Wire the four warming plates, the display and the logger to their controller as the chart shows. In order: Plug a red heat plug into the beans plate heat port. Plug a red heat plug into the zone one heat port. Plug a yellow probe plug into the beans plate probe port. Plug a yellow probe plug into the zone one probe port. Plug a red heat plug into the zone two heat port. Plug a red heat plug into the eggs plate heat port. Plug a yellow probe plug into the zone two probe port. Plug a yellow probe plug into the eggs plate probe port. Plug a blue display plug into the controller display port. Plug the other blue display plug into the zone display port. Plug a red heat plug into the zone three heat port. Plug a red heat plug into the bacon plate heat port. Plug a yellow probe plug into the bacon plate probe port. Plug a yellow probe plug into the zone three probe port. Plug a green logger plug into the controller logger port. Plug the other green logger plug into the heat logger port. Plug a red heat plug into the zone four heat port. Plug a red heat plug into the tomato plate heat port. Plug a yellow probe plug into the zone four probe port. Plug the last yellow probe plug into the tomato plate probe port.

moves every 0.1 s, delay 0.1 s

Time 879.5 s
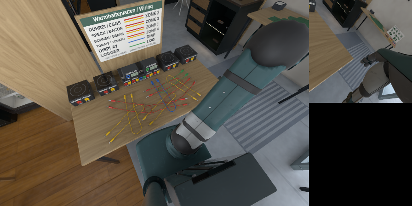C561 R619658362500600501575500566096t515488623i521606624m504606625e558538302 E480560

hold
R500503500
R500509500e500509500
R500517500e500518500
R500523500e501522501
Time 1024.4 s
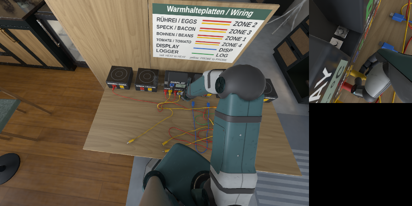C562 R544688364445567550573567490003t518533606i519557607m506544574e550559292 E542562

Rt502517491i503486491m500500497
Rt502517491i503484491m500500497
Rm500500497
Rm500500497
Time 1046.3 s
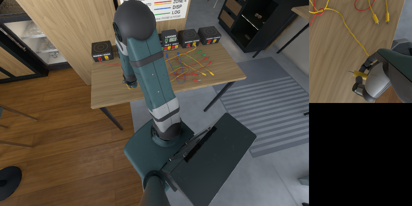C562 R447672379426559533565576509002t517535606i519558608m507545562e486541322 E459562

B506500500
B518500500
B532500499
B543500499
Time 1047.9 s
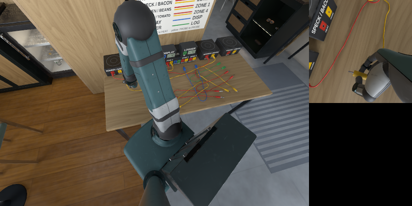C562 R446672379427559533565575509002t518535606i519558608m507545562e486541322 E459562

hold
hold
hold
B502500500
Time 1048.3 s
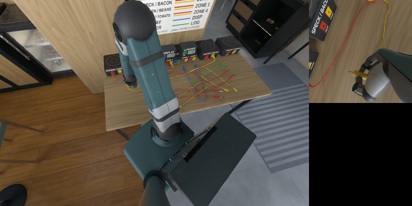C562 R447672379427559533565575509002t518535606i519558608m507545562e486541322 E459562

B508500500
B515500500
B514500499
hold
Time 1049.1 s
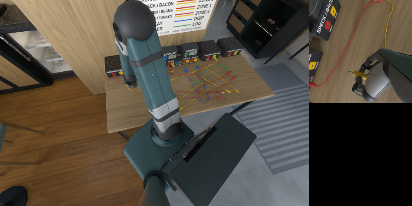C562 R446672379426559533565575509002t518535606i519558608m507545562e486541323 E459562

hold
hold
hold
hold
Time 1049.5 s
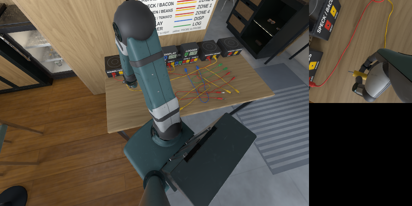C562 R447672379427559533565575509002t518535606i519558608m507545562e486541322 E459562

hold
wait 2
R499500501
R495499507499500499500
R489499515498500499500
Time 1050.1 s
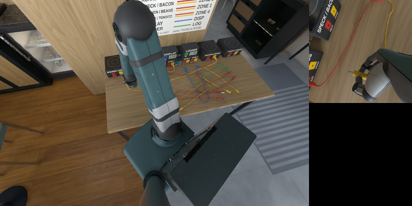C562 R446672379427560532565575509002t518535606i519558608m507545562e486541322 E459562

R480499525496500498500
R475499532495499497500
R474502534496499497500t502508496i501492495m500500501
R477508532496500498500t502510495i501490494
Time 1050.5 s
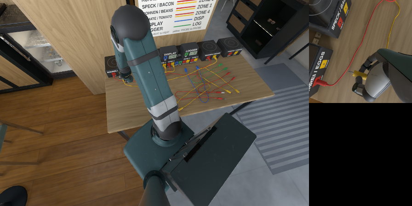C562 R437672391429564528568573505002t518535606i519558608m507545562e483545327 E459562

R483514526497501499500t503512494i502489493
R489518520499501499500t503514493i503488492
R493522515t502515492i503486491
R496524513500501500500t502517491i503485491
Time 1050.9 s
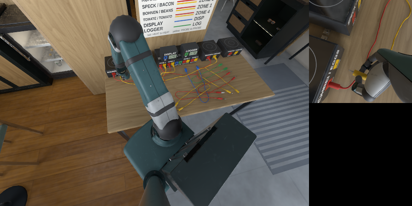C562 R430679401430567526569572502001t519535606i518557607m507545563e477554336 E459562

R498521510
R499515506t502515492i503486492
R500508502t501513493i502488493
Rt501509496i502491495m500500499
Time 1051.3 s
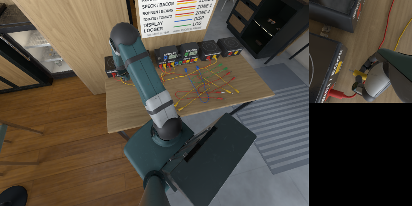C562 R429687405430567526569572501001t519535606i521558607m507545563e474562341 E459562

Rt500508496i499492497
hold
hold
hold
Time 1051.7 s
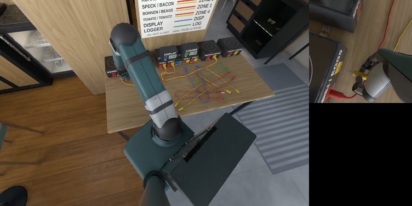C562 R429687405430567527569572501002t518535606i518558608m507545562e474562341 E459562

R499501506502500501500
R498502512504499502500
R498502513504499501500
R498500511503499501500
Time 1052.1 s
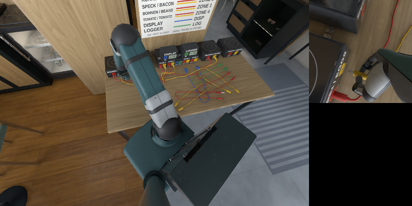C562 R429688408429565528568573504002t518535606i518558608m507545562e474563342 E459562

R499500508
R500500506
R500500504
hold
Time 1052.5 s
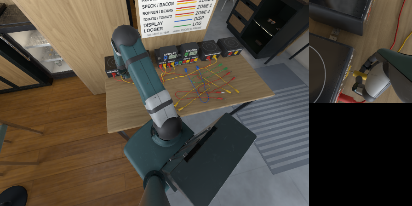C562 R428688412429564529568573506002t518535606i518558608m507545562e474565344 E459562

hold
R499500502500502501500
R498500503501503502500
R498500504501503502500
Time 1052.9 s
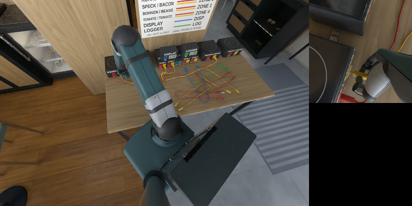C562 R428688412428563531567574505002t517535606i518558608m507545562e474565344 E459562

R498500505501502501500t502510495i502490494m500500501
R498499506t502512494i502488493
R498499506t503514493i503486492
R497499506t503516492i503485492
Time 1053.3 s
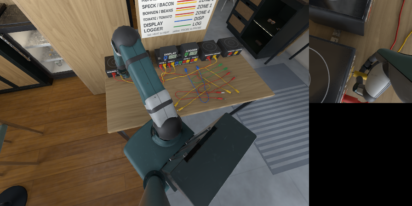C562 R427688414428562533566575504001t516535606i518558607m507545563e473566345 E459562

R497499507t504517490i504484490
R497499508t504518490i504483490
R497499508
hold
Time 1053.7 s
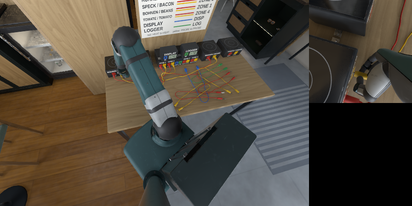C562 R427688415429562533566575504001t515536605i518558607m507545563e473567345 E459562

hold
hold
hold
R499499502
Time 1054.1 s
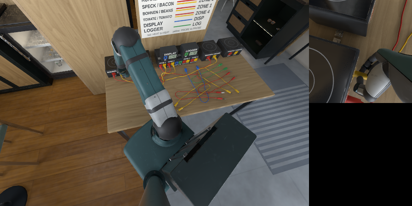C562 R427688416429562533566575504001t515536606i518558607m507545563e473567345 E459562

R500499501t504514493i503487493
R500500500t501505498i501495498
Rt500499500i500501500
Rt500497500i500503500
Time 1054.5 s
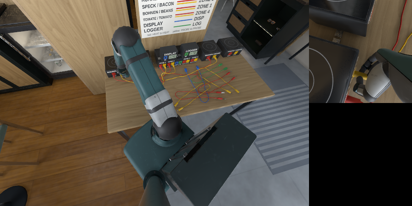C562 R427688415428562533566575504002t516535606i518559608m507545563e473567345 E459562

Rt500495500i500504499
Rt500493500i499507500m500499505
R500500500t501494501i499506500m500499506
Rt501498500i499503500m500500506
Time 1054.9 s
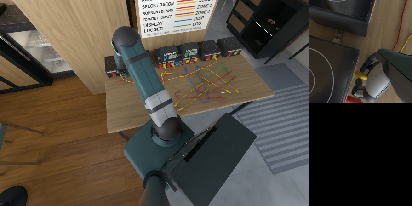C562 R427688415428562533566575504011t516529606i518564607m507544565e473567345 E459562

Rt502500500m500500506
Rt501501500m500499506
Rm499499506
Rm499500505
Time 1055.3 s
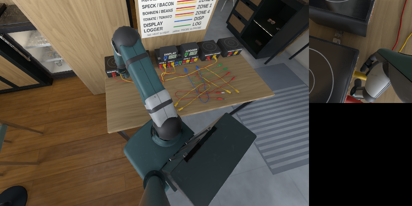C562 R427687415428562533566575504012t517528606i517566607m507543572e473567345 E459562

Rm499501505
R500501501
R503497499500501500500
R508493496m500501504
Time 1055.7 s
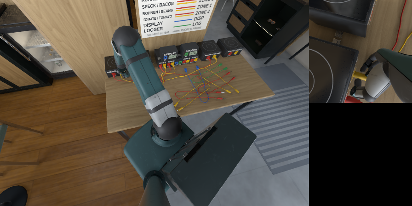C562 R428687415429562533566575504012t517528607i517566607m506543576e474566344 E459562

R511488493500502500500m500501501
R512484490m500500499
R511478488
R508473486m500500498
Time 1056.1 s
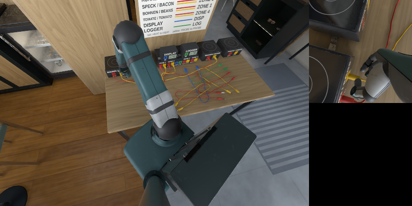C562 R432681411429562534566575503012t517528607i517566607m506544576e477561342 E459562

R505466487
R503460490
R501460494
R500464498
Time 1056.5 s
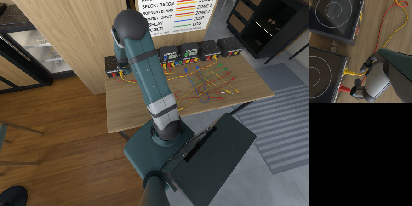C562 R435665407429561535566575503012t517528607i517566607m506544574e482550333 E459562

R499473500
R499482500
R499492500
hold
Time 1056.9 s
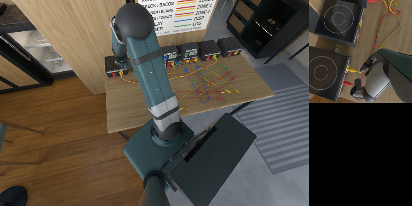C562 R435655406429562534566575503012t517528607i517566607m506544574e485544327 E459562

hold
R500500500i500500501
Rt501497504i499504506
Rt501487513i498516515
Rt501476517i497530516
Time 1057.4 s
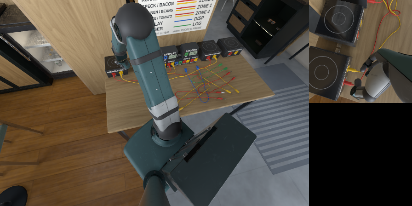C562 R435655406429562534566575503013t517527607i517567609m506544574e485544327 E459562

Rt500468513i499533509
Rt498474504
Rt497484499i501509498
Rt497492498
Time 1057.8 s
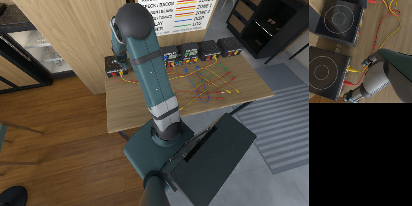C562 R435655406429562534566575503066t517493624i515604624m506544574e485544327 E459562

Ri500501500
hold
R500500499501499500500t500508502i500492502
R498500496503494499500t500517502i500488502
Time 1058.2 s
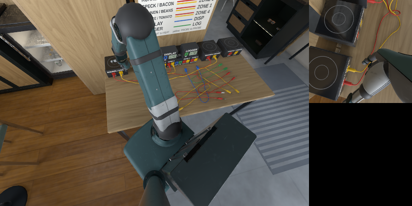C562 R435655406429562534566575503072t515488623i515606624m506544574e485544327 E459562

R496500491505488498500i500487501
R495500485509482497500t500511500i500488500
R493499480512476496500t500508499i500489500
R492499477514472495500t500510500i500488500
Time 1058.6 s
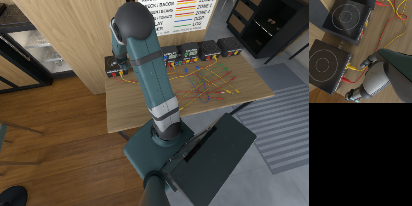C562 R433655401424561524565571525046t515505625i515588625m506544574e486541323 E459562

R490499477516471494500t500511500i500488500
R490500476516472494500t500511500i500489500
R490499476516472493500t500508500i500495500
R489499476517472493500t500500499i500496500
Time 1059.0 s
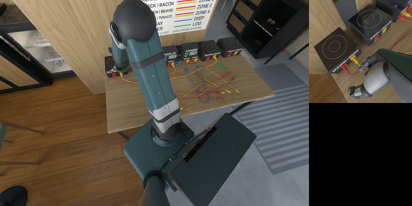C562 R429655392423564508554557562029t515516625i515576626m506544574e487539319 E459562

R488499476518473493500t501510498i501486497m500500498
R488499475518474492500t500502499i500496499m501500500
R489499475518474491500t501513498i501488497m500500498
R489499475518475492500t500498501i499507501m500500501
